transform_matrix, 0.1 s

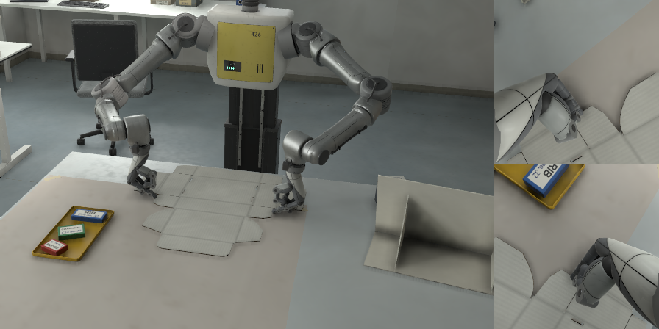R 626 -195 16, 1 67 -75, 0 -75 -67, 0, tips 23 48 87, 18 53 135, 7 47 80, -11 44 71. L 623 207 15, 2 -67 -75, 0 -75 67, 0, tips 22 -48 87, 18 -53 135, 6 -47 80, -11 -43 71. Base. Camera 2270 403 975, -89 -16 -44, -19 98 3
right matrix: 1.000 0.005 0.010 0.626 -0.003 -0.746 0.666 -0.195 0.011 -0.666 -0.746 0.016; gripper: 0.000; thumb: 0.023 0.048 0.087; index: 0.018 0.053 0.135; middle: 0.007 0.047 0.080; ring: -0.011 0.044 0.071
left matrix: 1.000 -0.004 0.015 0.623 0.007 -0.745 -0.667 0.207 0.014 0.667 -0.745 0.015; gripper: 0.000; thumb: 0.022 -0.048 0.087; index: 0.018 -0.053 0.135; middle: 0.006 -0.047 0.080; ring: -0.011 -0.043 0.071
base: 0.000 0.000 0.000

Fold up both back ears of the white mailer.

right matrix: 1.000 0.002 -0.002 0.585 0.003 -0.742 0.671 -0.192 0.000 -0.671 -0.742 0.013; thumb: 0.022 0.048 0.087; index: 0.018 0.058 0.136
left matrix: 1.000 -0.001 0.002 0.582 0.001 -0.742 -0.671 0.204 0.003 0.671 -0.742 0.012; thumb: 0.023 -0.048 0.087; index: 0.018 -0.056 0.136; middle: 0.007 -0.047 0.081
